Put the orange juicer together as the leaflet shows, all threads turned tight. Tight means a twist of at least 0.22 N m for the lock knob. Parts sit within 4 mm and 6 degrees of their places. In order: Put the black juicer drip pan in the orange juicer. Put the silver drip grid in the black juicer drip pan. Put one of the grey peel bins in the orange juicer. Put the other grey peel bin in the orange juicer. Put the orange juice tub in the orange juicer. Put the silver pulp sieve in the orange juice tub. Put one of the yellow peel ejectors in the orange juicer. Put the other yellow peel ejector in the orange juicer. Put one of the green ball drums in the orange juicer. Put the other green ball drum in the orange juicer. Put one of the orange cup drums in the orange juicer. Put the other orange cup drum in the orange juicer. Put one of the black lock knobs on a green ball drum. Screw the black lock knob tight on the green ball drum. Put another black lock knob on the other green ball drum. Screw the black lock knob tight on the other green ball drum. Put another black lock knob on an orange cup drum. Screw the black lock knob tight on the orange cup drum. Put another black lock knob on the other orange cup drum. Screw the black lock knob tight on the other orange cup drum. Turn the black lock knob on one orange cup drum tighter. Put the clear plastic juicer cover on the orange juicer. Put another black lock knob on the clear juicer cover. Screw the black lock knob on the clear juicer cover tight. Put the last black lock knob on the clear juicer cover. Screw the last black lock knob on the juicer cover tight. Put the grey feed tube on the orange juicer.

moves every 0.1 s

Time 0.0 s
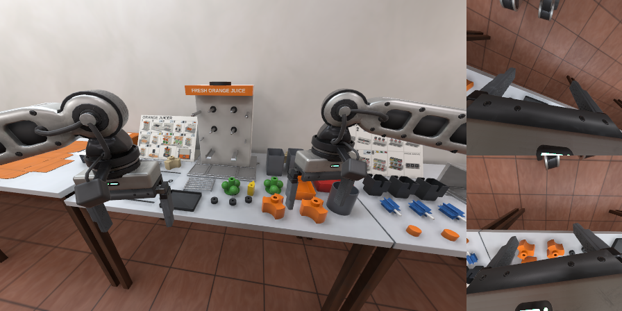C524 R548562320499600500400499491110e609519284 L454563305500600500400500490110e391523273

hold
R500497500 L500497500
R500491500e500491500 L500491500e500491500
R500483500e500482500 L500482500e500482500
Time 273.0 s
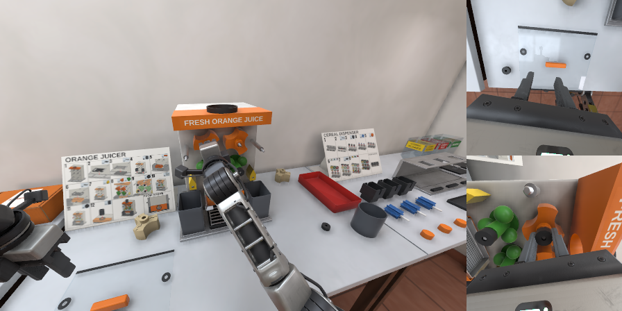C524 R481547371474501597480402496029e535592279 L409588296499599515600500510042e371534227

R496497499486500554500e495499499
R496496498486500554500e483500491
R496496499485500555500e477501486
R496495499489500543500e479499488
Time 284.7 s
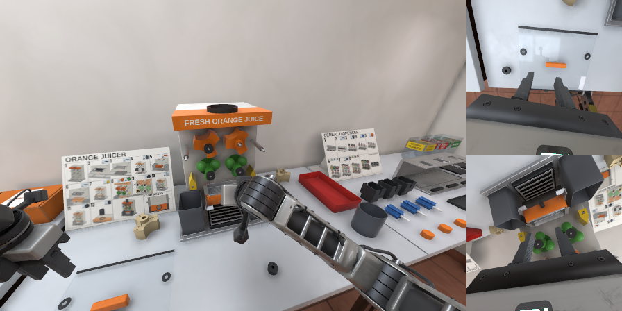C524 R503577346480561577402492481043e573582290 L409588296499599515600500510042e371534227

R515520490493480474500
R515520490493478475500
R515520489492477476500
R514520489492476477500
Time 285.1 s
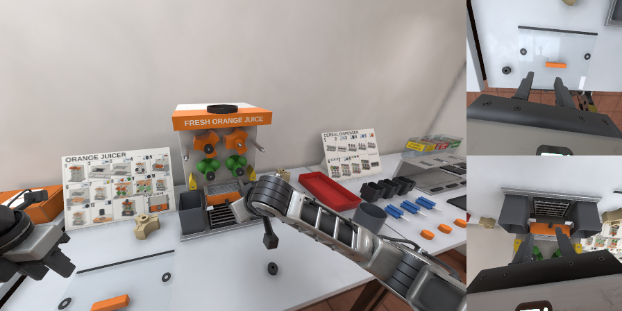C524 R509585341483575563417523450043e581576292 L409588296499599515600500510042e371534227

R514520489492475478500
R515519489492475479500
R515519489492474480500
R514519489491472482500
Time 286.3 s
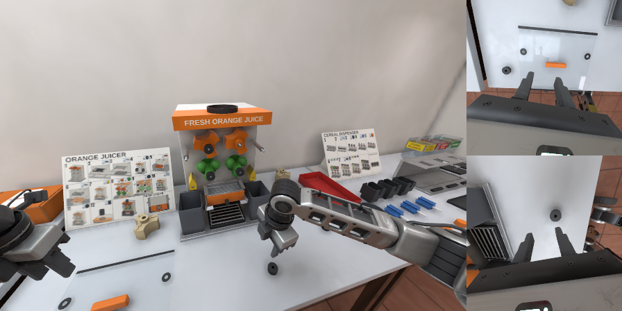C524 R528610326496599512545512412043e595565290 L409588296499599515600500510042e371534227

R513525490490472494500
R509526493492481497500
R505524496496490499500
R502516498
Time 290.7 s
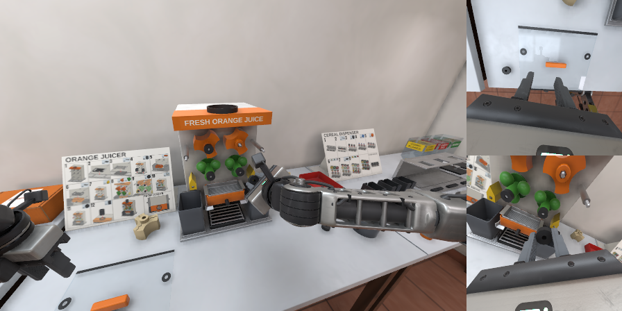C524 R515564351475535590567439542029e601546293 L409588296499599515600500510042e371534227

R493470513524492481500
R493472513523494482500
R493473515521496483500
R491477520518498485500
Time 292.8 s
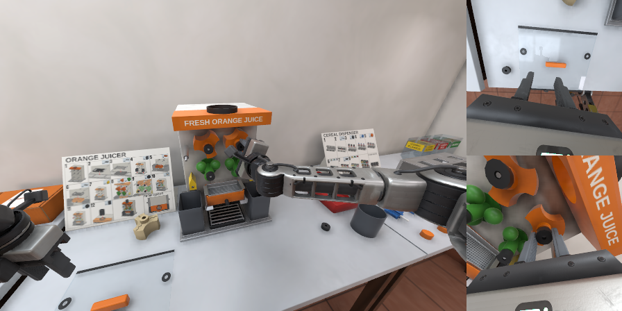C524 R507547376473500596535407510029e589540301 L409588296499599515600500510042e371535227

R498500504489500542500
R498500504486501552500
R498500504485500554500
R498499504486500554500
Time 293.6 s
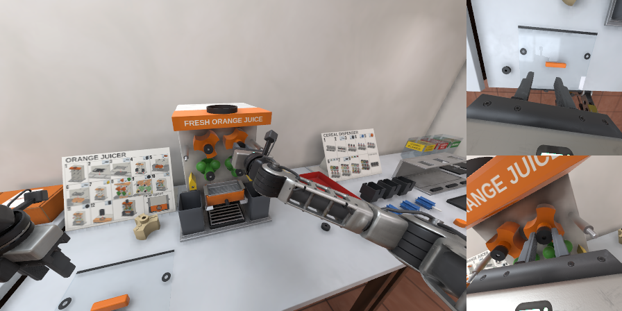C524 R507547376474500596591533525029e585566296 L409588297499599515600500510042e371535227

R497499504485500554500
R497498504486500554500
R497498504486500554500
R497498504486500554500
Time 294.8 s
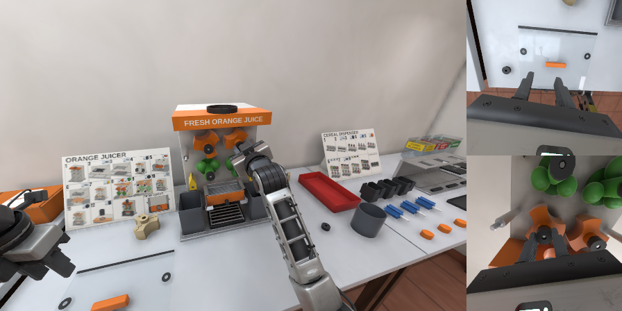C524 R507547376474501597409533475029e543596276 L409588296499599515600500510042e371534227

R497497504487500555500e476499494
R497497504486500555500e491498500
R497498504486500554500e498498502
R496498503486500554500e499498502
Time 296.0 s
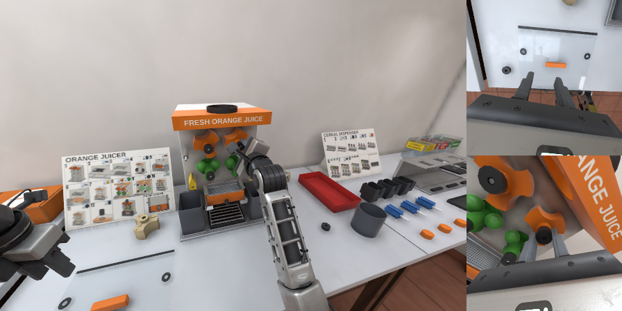C524 R507548376474501597552416515029e537596273 L409588296499599515600500510042e371534227

R496496503487500551500e486497498
R496496503492500533500e487497499
Re493497501
hold
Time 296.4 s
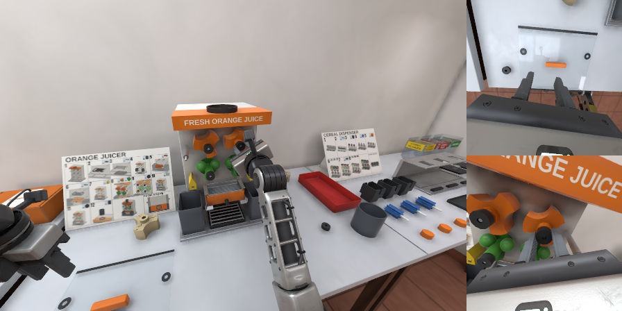C524 R507548376474501597584452523029e534596272 L409587296499599515600500510042e371534227

hold
R497498504501500501513
R498499504502500497500
R500501503506500478500
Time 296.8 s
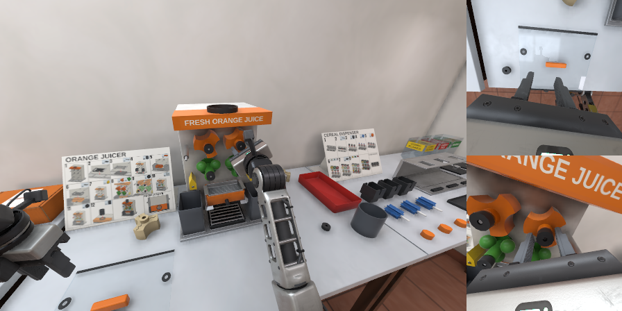C524 R507547377474501596584452523042e534596273 L409588296499599515600500510042e371534227

R502500500512500458500e540501514
R501500499514500449500
R500501500514500447500e549492519
R500501500514500447500
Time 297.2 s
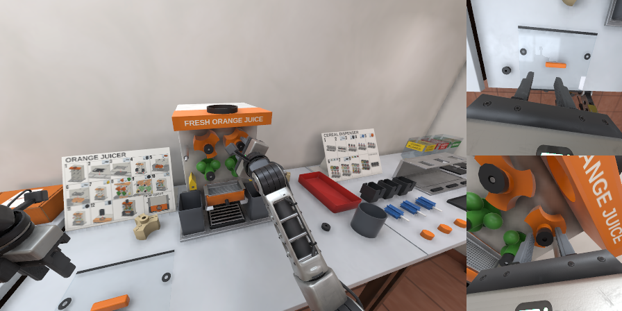C524 R507548377474500597531405509042e552595280 L409588296499599515600500510042e371534227

R501500500514500447500e545483520
R500500500514500447500
R500500500514500447500e539475518
R500500500514500447500
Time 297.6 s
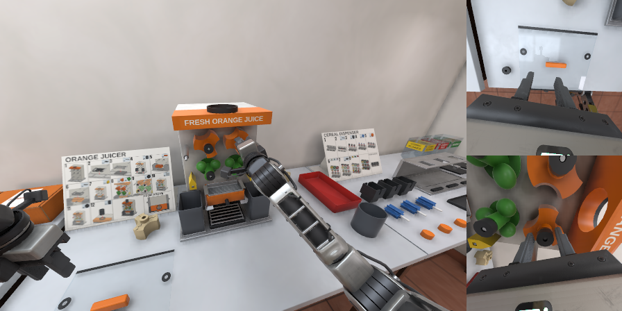C524 R507547377474500597454412488042e570586288 L409588296499599515600500510042e371534227

R500500500514499447500
R500500500514499447500e527468514
R500500500514500447500
R500500500514500447500e520466512
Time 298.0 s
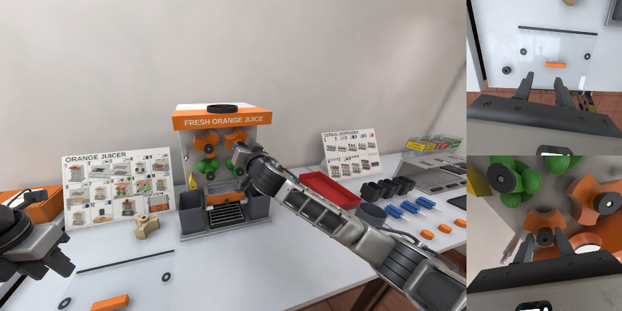C524 R507547377474500597406476475042e581573294 L409588296499599515600500510042e371534227

R500500500514500447500
R500499500514500448500
R499500500513500448500e511468508
R500500500514500447500
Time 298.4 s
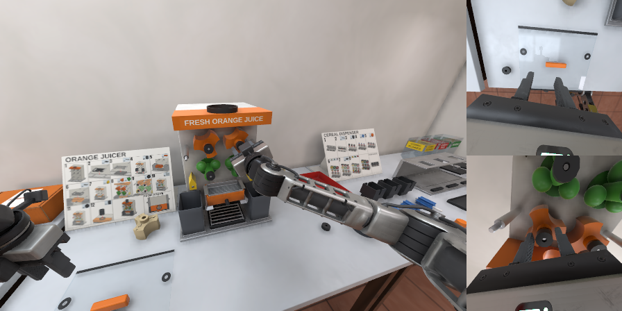C524 R507547377474500597419554478042e587559298 L409588296499599515600500510042e371534227

R500500500514500446500
R500500500514500447500e504467506
R500499500514500447500
R500499500514500447500
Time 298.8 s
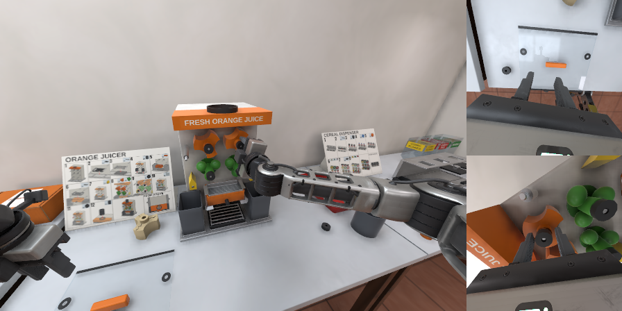C524 R507547377474500597483598496042e589545300 L409588296499599515600500510042e371534227

R499500500514500447500
R500500500514500447500e497468503 Le500500499
R500500500514500447500
R500499500514500447500
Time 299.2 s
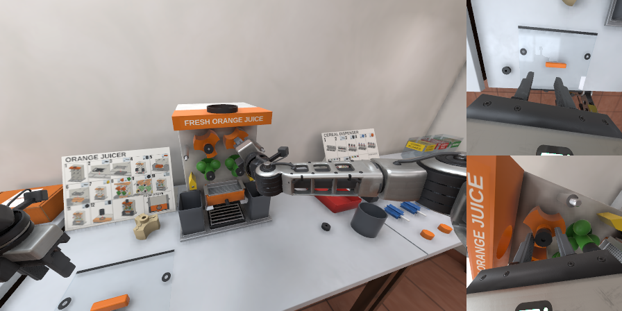C524 R507547377474500596558580516042e588533301 L409588296499599515600500510042e371534227

R500500500514500447500e490468501
R500500500514500446500
R500499500514500446500
R500500500514500447500
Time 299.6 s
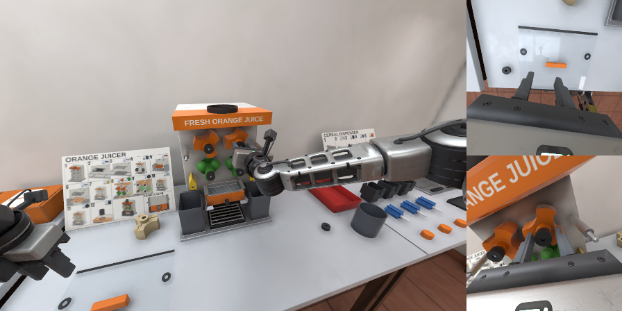C524 R506547377474500596596509526042e584519301 L409588296499599515600500510042e371534227

R500500500514500447500e489479498
R500500500514501447500e494489499
R500500500514501447500e499498500
R500500500514500447500e500500500
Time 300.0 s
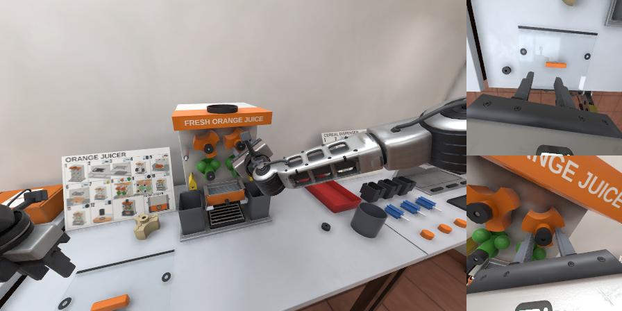C524 R506547377474500597572434519042e581513301 L409588296499599515600500510042e371534227

R500500500513500450500e502503500
R500499500508500469500
R501500500503500489500
R500500500
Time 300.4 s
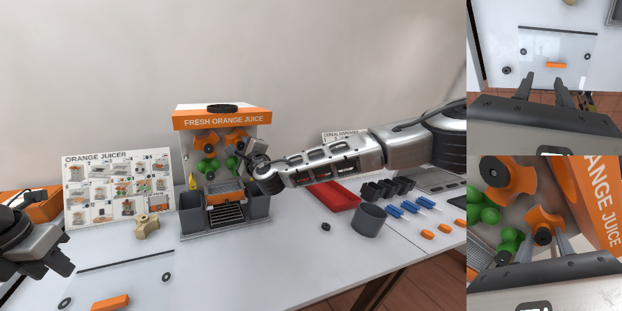C524 R507546377474500597533406509042e581513301 L409588296499599515600500510042e371534227

hold
R500500500500500500460
R500500500500500500460
R500500500500500500460
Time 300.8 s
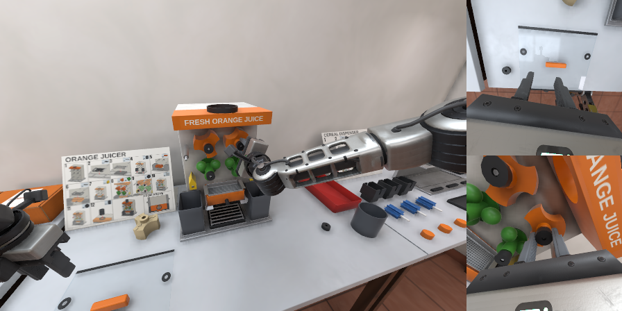C524 R506547377474500597533406509029e581513301 L409588296499599515600500510042e371534227

hold
R500499500499500504500
R500499500494500522500
R499499500489500542500
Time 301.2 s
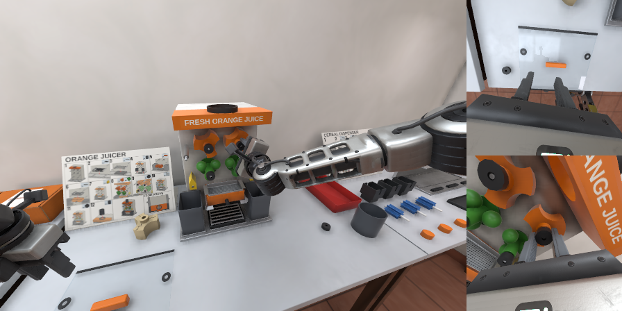C524 R506547377474500597539408511029e582516301 L409588296499599515600500510042e371534227

R499499500486500552500
R499499500486500553500
R499499500486500553500
R499499500486500553500
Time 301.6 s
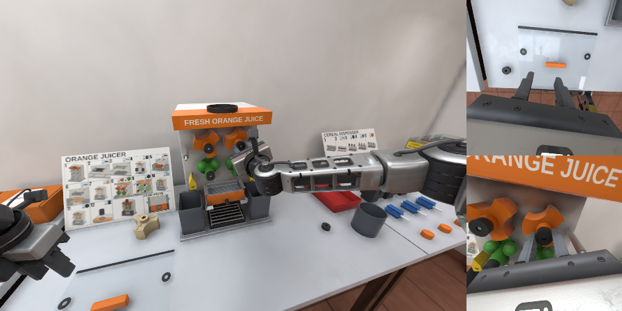C524 R506547377474501597590463524029e587530301 L409587296499599515600500510042e371534227

R500499500486500554500
R500499500486500554500e502529498
R500499500486500553500
R500499500486500553500
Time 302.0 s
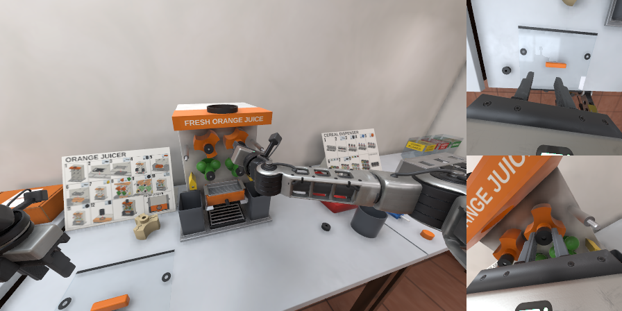C524 R506547377474501596582552522029e589544301 L409588296499599515600500510042e371534227

R501499500486500553500e498529496
R501499500486500553500
R501500500486501554500
R501500500486501554500e493531493
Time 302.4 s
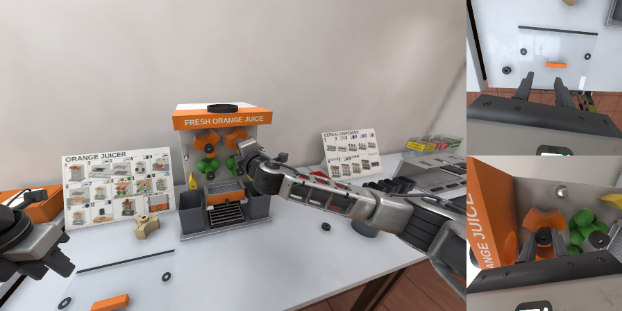C524 R506547377474500596519598505029e587557298 L409588296499599515600500510042e371534227

R501500501486500553500
R501501500486500553500
R501501500485500554500
R501502500485500554500e483531489
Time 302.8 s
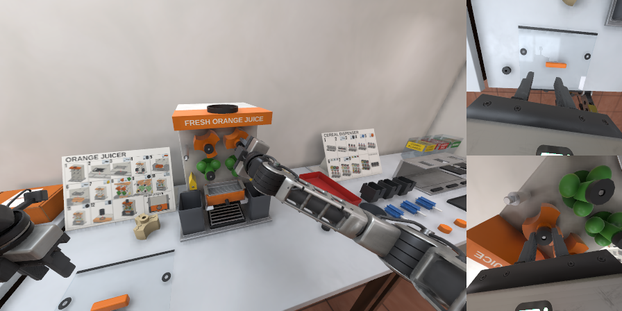C524 R506547377473500596443581484029e582571295 L409588296499599515600500510042e371534227

R501502500485500553500
R501502500485500553500
R500502500485500553500
R500502500485500553500e469528485
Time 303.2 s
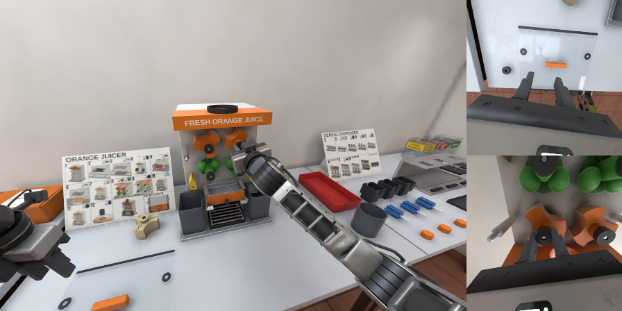C524 R507547377474500597404512474029e572584289 L409588296499599515600500510042e371535227

R499502500485500553500
R499502500485499553500
R499502500485499554500
R499502500485499554500e457514481
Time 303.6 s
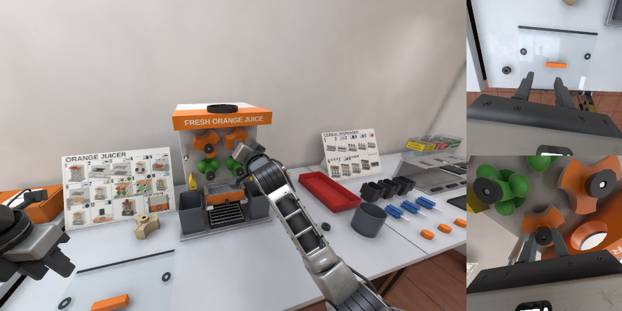C524 R507547378474500597426435480029e555593282 L409588296499599515600500510042e371534227

R498501500485499553500
R498501500486499553500
R498501500486499554500e465501486
R498501500485500554500e486500494
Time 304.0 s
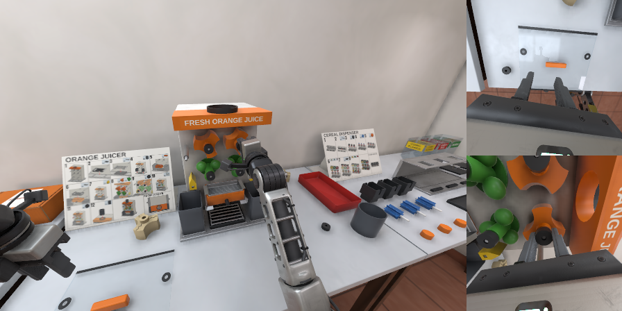C524 R508548378474500597496400499029e538596274 L409588296499599515600500510042e371534227

R498501500486500553500e497500499
R498500500486499553500e499500500
R498500500486499553500e496500499
R499500500487499550500e488499496
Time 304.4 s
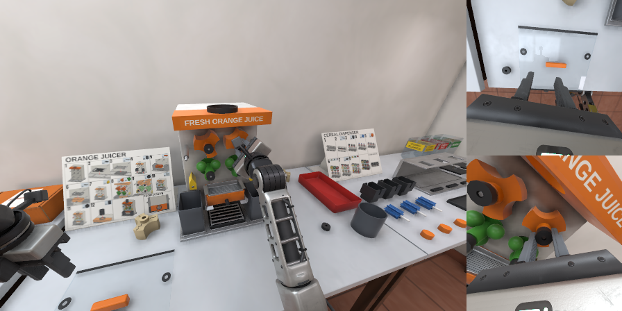C524 R507548378474500597568429518029e536596273 L409588296499599515600500510042e371534227

R499499500491499532500
R499499500e496498499
Re502500501
hold
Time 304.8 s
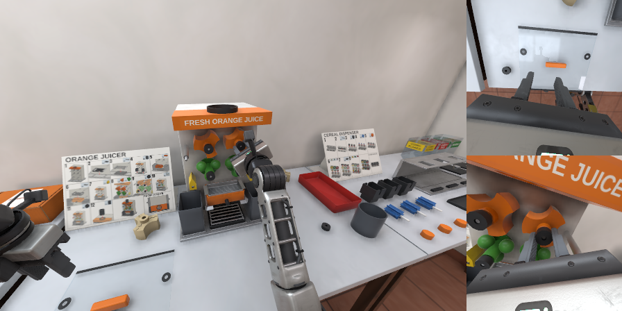C524 R507548377474501597585452523029e533596272 L409588296499599515600500510042e371534227

R499499500500500500500
hold
R499499500500500500513
hold
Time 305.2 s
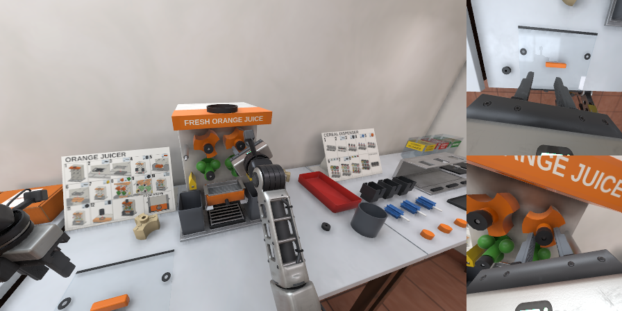C524 R507548377474501597585452523042e533595272 L409587296499599515600500510042e371534227

hold
hold
R500500500503500489500
R500500500509500468500e532503511
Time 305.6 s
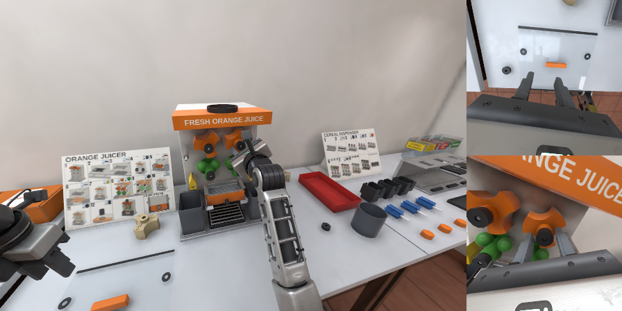C524 R507547377474500597578441521042e534596273 L409588296499599515600500510042e371534227

R500500500513500453500
R501501500514500449500e548496518
R500501500514500449500
R500501500513500449500e545486519
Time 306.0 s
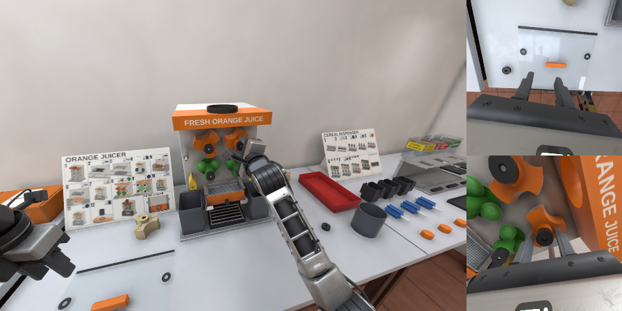C524 R507548377474500597515401504042e553594280 L409588296499599515600500510042e371534227

R500501500513500449500
R501500500513500449500e540478518
R500500500513499449500
R500500500514499449500e533473516
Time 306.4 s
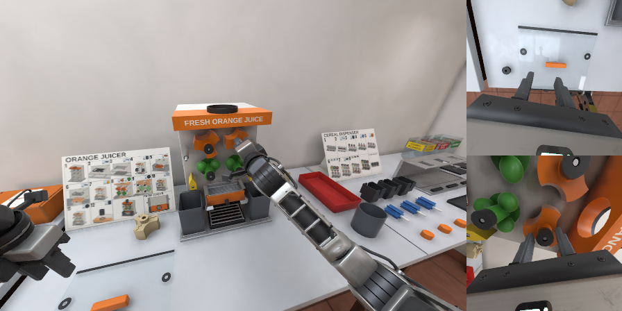C524 R507547377474500597442420485042e570585288 L409588296499599515600500510042e371534227

R500500500514500449500
R500500500513500449500e525469514
R500500500513500449500
R500500500514500449500e519469511
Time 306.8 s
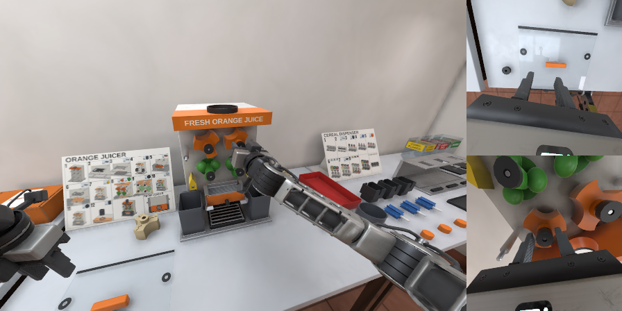C524 R507547377474500597404487474042e581573294 L409588296499599515600500510042e371534227

R500500500513500449500
R500499500513500449500e513467510
R500500500513499449500
R500500500514500449500
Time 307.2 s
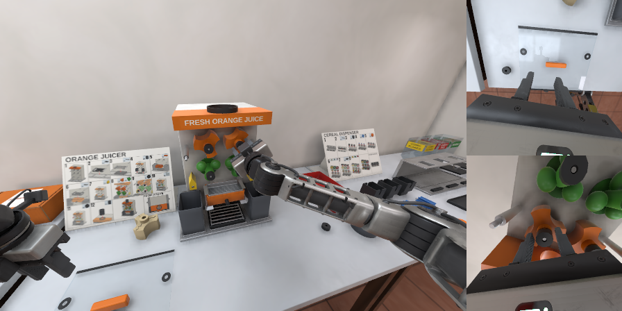C524 R507547377474500597424561479042e587559298 L409588296499599515600500510042e371534227

R500500500514500449500e506470506
R500500500513500449500
R500499500513500449500
R500500500513500449500e502469504
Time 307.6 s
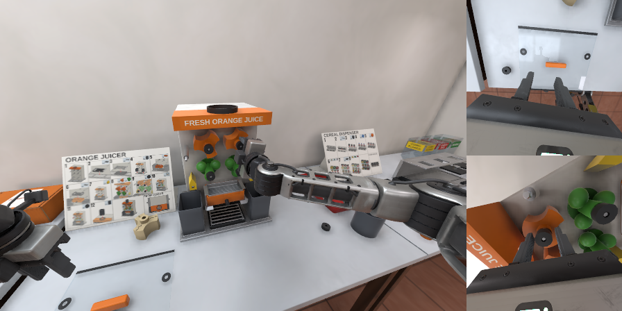C524 R507547377474500597488599497042e589547300 L409588296499599515600500510042e371534227

R500500500514500449500
R500500500514500449500
R499500500513500449500e496471502
R500499500513500449500
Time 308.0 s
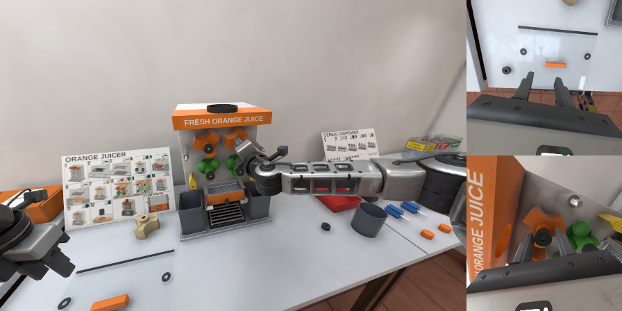C524 R506547377474500597560578516042e588534301 L409587296499599515600500510042e371534227

R500499500513500449500e492468501
R500500500514500449500
R500500501514500448500
R500500500513500448500e487468498
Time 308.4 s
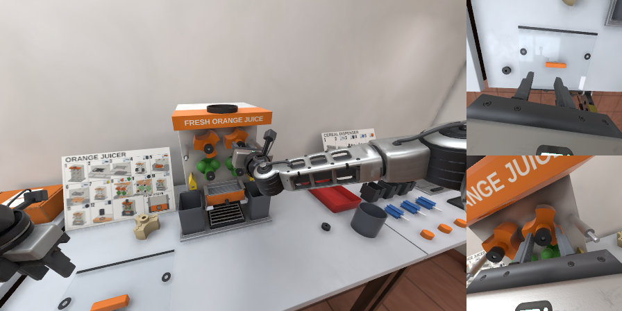C524 R506547377474500597596510526042e584522302 L409588296499599515600500510042e371534227

R500499500513500449500
R500499500513500449500e491482498
R500500500511500460500e497497500
R500501500505500481500
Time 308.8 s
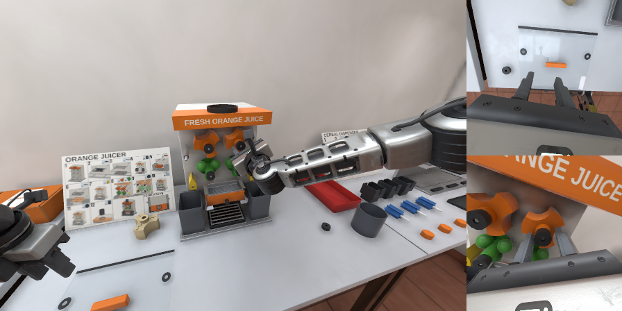C524 R506547377474500596582447522042e581513301 L409588296499599515600500510042e371534227

R500501500501500495500
hold
hold
R500500500500500501460
R500500500500500501460
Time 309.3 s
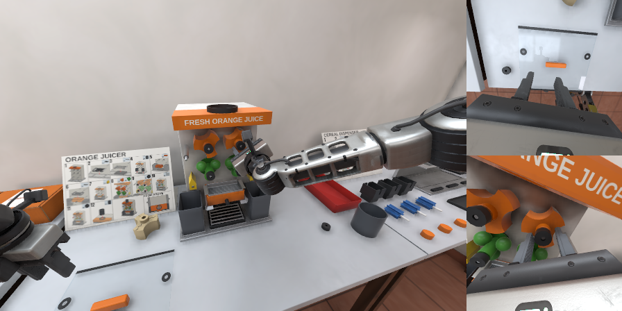C524 R506547377474500596581446522031e580513301 L409588296499599515600500510042e371534227

R500500500500500500469
hold
R501499500497501511500
R501499500492501532500
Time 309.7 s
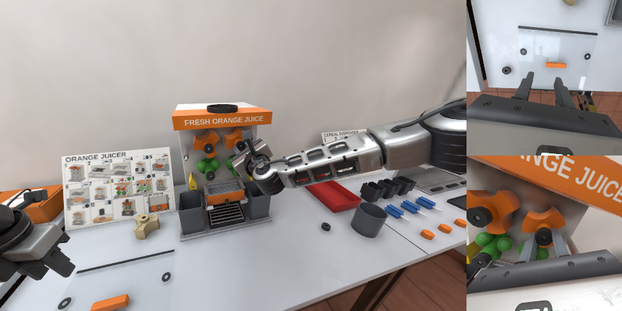C524 R506547377474501596584451523028e581514301 L409588296499599515600500510042e371534227

R500499500488500547500
R501499500486500551500
R501499500486501551500e509530501
R501500500486501551500
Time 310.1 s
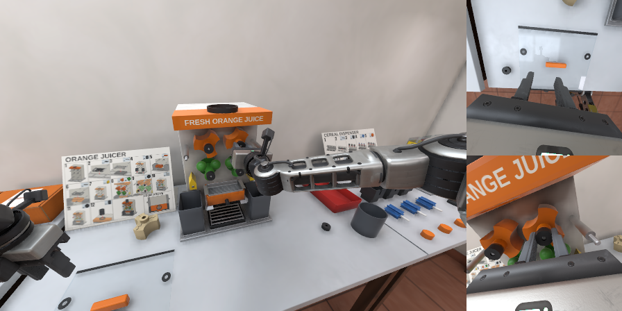C524 R506547377473500596596514526028e587528302 L409588296499599515600500510042e371534227

R501500500486500551500e506527499
R501500500486500551500
R501500500486500551500
R501500500486500551500
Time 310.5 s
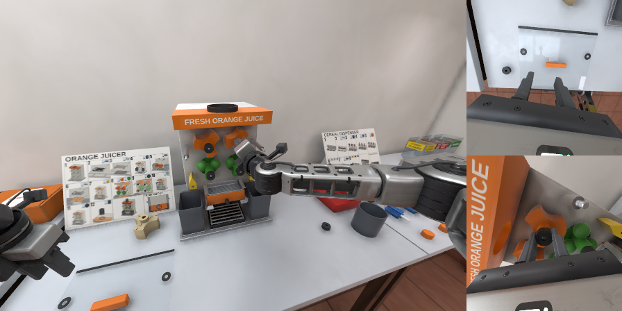C524 R506546377473500596550585514028e589540301 L409587296499599515600500510042e371534227

R501501500486500551500e499527497
R501501500486500551500
R501501500486500551500
R501501500486500551500
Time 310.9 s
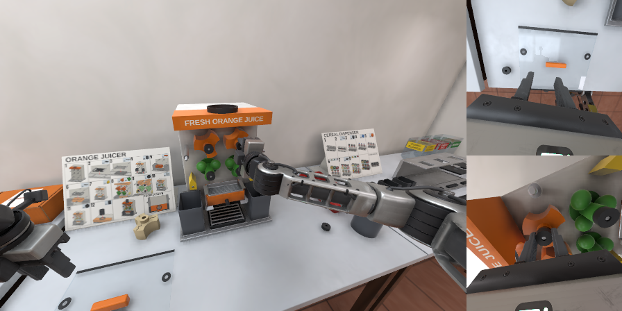C524 R506547377474500597477597494028e588553299 L409588296499599515600500510042e371534227

R501502500486500551500e494528494
R501502500486500552500
R501502500486500552500
R501502500486500551500
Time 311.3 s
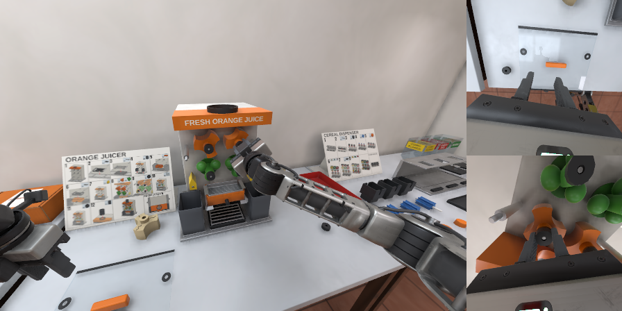C524 R507547378474500597417552478028e584566297 L409588296499599515600500510042e371534227

R500502500486499551500e486530490
R500502500486499551500
R500502500486500551500
R500502500486499552500e476529486
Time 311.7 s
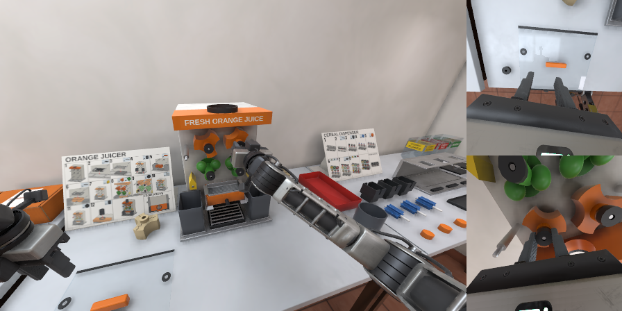C524 R507546378474500597406476475028e576578292 L409588296499599515600500510042e371534227

R499502500486499552500
R499502500486499552500
R499502500486500551500e465525483
R499501500486499551500
